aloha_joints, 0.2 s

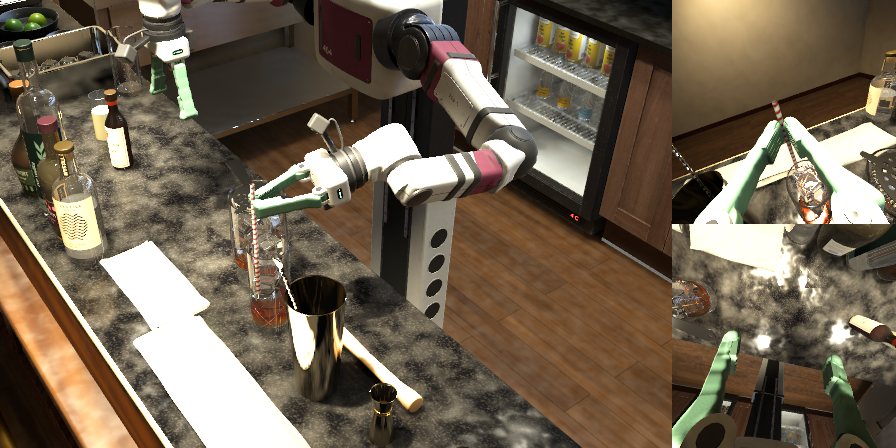R joints 108 0 14 -156 115 -152, 518 54 238, 0 0 -100, 0 -100 0, 100. L joints 14 76 88 -78 25 -24, 562 414 240, 96 -21 -18, -21 -98 1, 3. Torso joints 878. Camera 1030 1240 904, -47 -65 -59, -81 59 0
[0.237, 1.335, 1.529, -1.363, 0.434, -0.428, 0.03, 1.891, 0.005, 0.244, -2.722, 1.999, -2.657, 1.00, 0.878]

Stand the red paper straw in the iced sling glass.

[0.222, 1.296, 1.526, -1.374, 0.424, -0.459, 0.00, 1.894, 0.005, 0.238, -2.722, 1.996, -2.659, 1.00, 0.878]
